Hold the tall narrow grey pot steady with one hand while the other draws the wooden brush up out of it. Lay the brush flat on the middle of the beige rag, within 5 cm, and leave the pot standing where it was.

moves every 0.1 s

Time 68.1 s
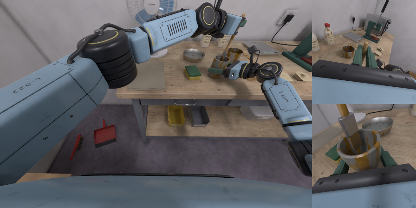C551 R577575378438531572576500565072e612578266 L582526374590510543543500410011e475526303

L498474500
L500486499
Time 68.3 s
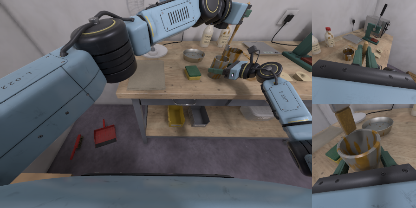C551 R577575378438531572576500565072e612578266 L582518373590511543543500410011e475522303

hold
L500500500
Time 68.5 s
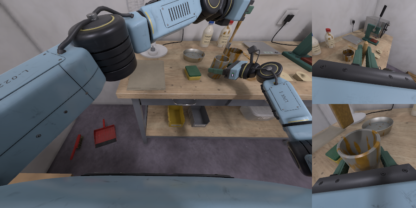C551 R577575378438531572576500565072e612579266 L582517373590511543543500410011e475521303

hold
L498501500501501501500
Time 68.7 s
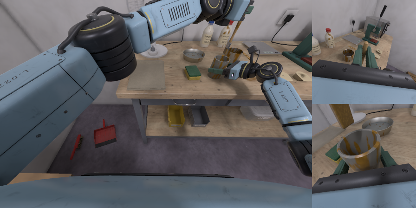C551 R577575378438531572576500565072e612578266 L582517373590511542543500410011e475521303

R501500501 L494501499502503503500
R503500502 L487501498503505506500
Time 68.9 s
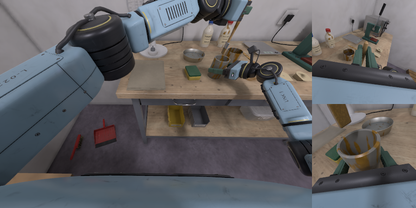C551 R577575378438531572576500565072e612578266 L580517373591512540540503409011e474522303

R504500503 L475501497505510511500
R504500503 L464502495507514515500
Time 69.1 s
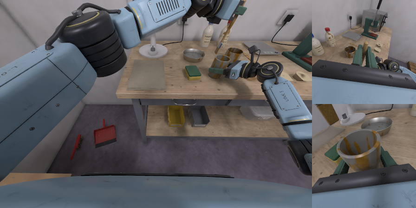C551 R578575379438531572576500565072e612578267 L574517373592519534532510406011e469521305

L455504493508517517500
R501500501500500500538 L450506492509518519500
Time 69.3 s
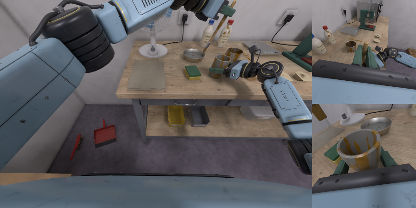C551 R579575379438531572576500565072e612578267 L564518371593530524518520404011e461520308

L448508492509518519500e468489505
L448511492509518519500
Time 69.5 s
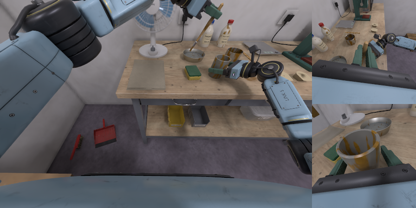C551 R579575379438530572576500565087e612578267 L555519370591538517507526404011e454518309

L448513492509518519500
R500499499 L449515492509517519500
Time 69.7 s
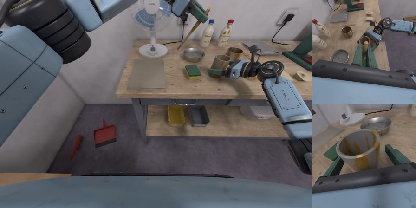C551 R579575379438531572576500565110e612578267 L541523368585552506486534407011e449516310

R503498495 L449519492509517519500
R508496490 L450522492509518519500
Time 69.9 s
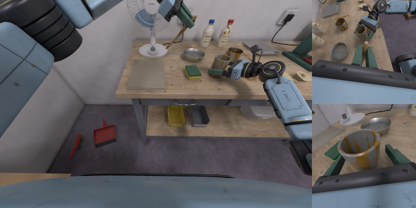C551 R580574377438531572576500565110e613578266 L530527366577563500470537412011e444515310

R515492484 L452525493509518519500
R520489478 L454528493509517520500e486493500
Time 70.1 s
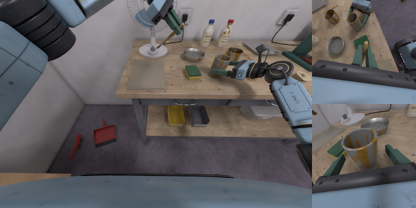C551 R582573375438531572576500565110e615577263 L523531365570571497457538418011e441514310

R522485474 L456531494509517520500
R523483474499500500500 L459534494509517519500
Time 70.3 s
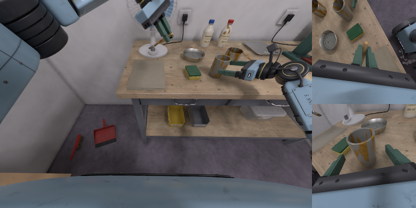C551 R588569368438531572576500565110e619575258 L511539363555583493439535430011e437513310

R522482475e515491479 L463540495508517519500
R520482477 L466543496508517519500
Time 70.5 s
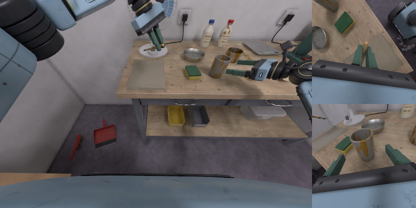C551 R592566364438531572576500565110e623573253 L505546363546589493429532437011e434514310

R517484481 L471545496509517519500
R513486486 L476546497509517518500
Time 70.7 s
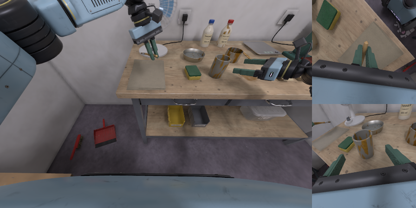C551 R596561358438531572576500565110e625571250 L497558362529596495415523452011e432516310

R508490491 L482546498509517518500e501506502
R505494495 L486545499508516517500e503506501
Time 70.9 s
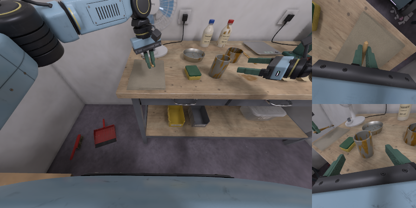C551 R598559357438531572576500565110e627570248 L493568361515599498407513465011e431518310

R503498497 L491538499507513515500
L495533499506510512500
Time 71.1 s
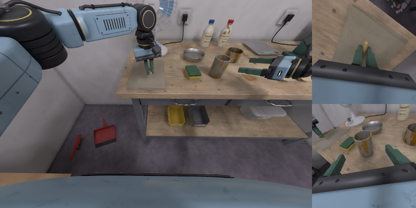C551 R598559356438531572576500565110e627570247 L491577361504600502404505474011e432520311

L498526500505507508500
L499520500502505504500
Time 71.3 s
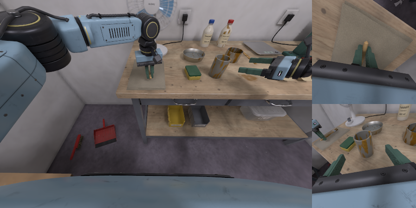C551 R598559356438531572576500565110e627570247 L491582361499600505402501479011e434522311

L499513500501502502500
L500508500
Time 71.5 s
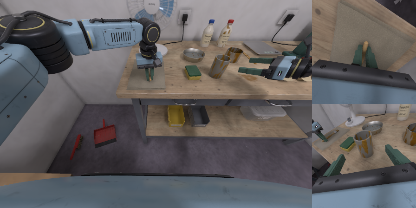C551 R598559356438531572576500565110e627570247 L491584361498600506402500480011e434523311

L500504500
hold
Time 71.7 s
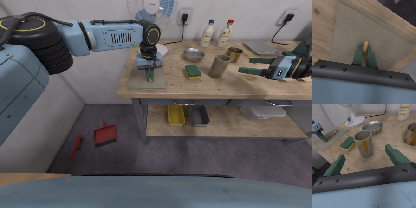C551 R598559356438531572576500565110e627570247 L491585361498600506402500480011e434524311

hold
L500500500499500500519
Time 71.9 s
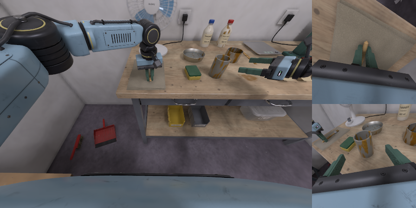C551 R598559356438531572576500565110e627570247 L491585361499600506402500480011e434524311

hold
hold
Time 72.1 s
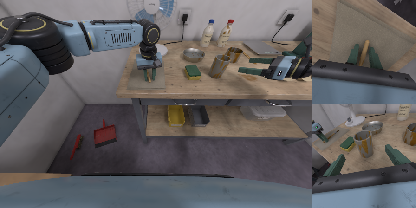C551 R598559356438531572576500565110e627570247 L491585361498600505402499480028e434524311

hold
L500500500500500500511
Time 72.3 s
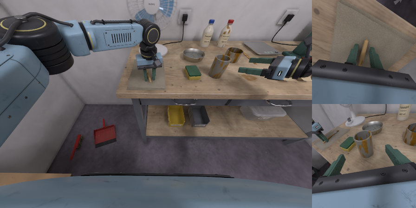C551 R598559356438531572576500565110e627570247 L491585361498600505402500480030e434524311

L500496500
L500490500500500500521
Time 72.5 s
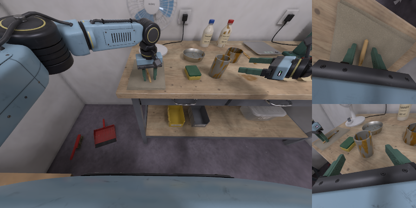C551 R598559356438531572576500565110e627570247 L491584361498600505402500480048e434523311

L501479500
L500468499500500500529e499481497
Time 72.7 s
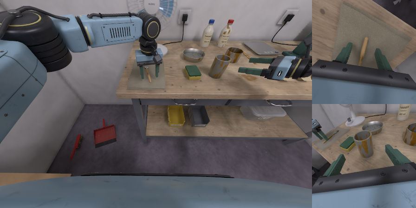C551 R598559356438531572576500565110e627570247 L491579361499600505402500480069e434522311

L500460499e501478497
L500457499500500500527e502478496
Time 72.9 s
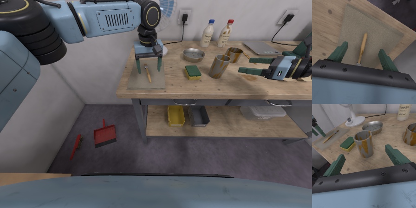C551 R598559356438531572576500565110e627570247 L491570361499600505402500480091e434517310

L501459499e504479496
L501463499500500500512
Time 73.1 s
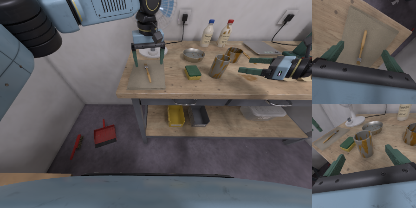C551 R598559356438531572576500565110e627570247 L491561361499600505402500480109e435512309

L500472499
L500482499
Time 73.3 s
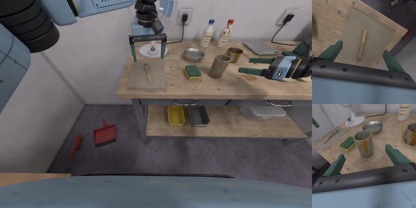C551 R598559356438531572576500565110e627570247 L491556360499600505402500480110e436509309

L500491500
L500497500
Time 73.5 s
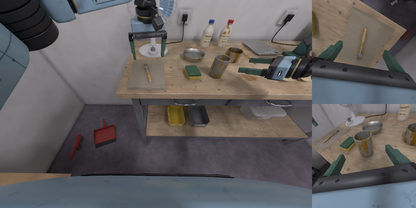C551 R598559356438531572576500565110e627570247 L491554360499600505402500480110e436508308

hold
hold
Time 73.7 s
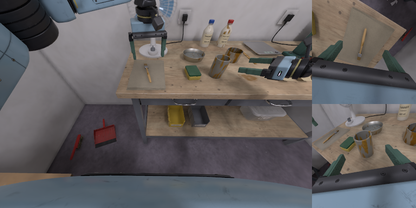C551 R598559356438531572576500565110e627570247 L491554360499600505402500480110e436508308

hold
hold
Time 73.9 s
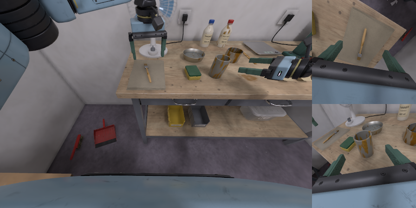C551 R598559356438531572576500565110e627570247 L491554360499600505402500480110e436508308

hold
hold
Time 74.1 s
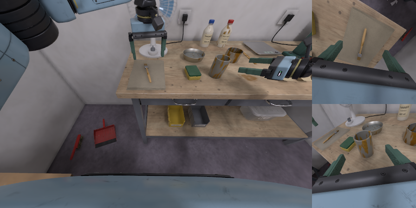C551 R598559356438531572576500565110e627570247 L491554360499600505402500480110e436508308

hold
hold
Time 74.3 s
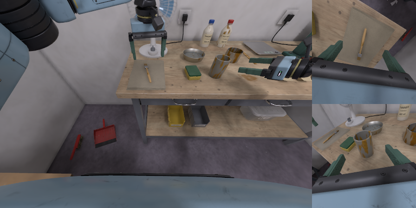C551 R598559356438531572576500565110e627570247 L491554360499600505402500480110e436508308

done
